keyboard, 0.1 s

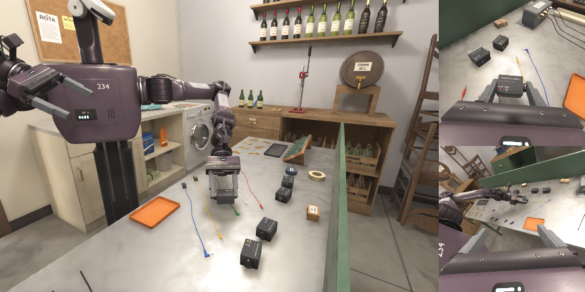R -382 72 565, 83 53 19, -1 35 -94, 110. L 17 343 554, 4 64 -76, -100 0 -5, 59. Camera 400, 0 32 95, 100 -1 0

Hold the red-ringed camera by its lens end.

L> a4 f8 w1 e2 x10
